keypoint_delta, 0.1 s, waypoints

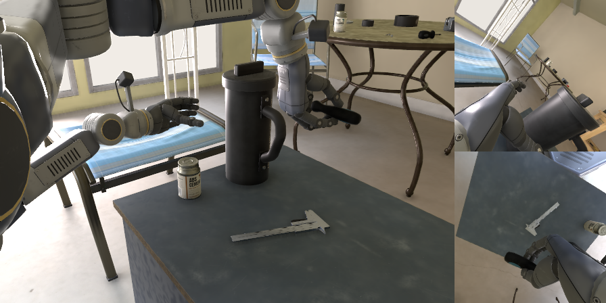R 194 220 650, 81 47 34, -43 88 -21, 16, tips 17 30 124, 26 61 126, 8 61 125, -10 43 56, -22 42 51. L -65 288 841, 98 14 13, 14 -1 -99, 96, tips 15 31 112, 21 -124 112, 4 -124 114, -13 -125 110, -29 -121 88. Camera 467, 0 42 91, 100 0 0

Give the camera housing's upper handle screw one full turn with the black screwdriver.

done
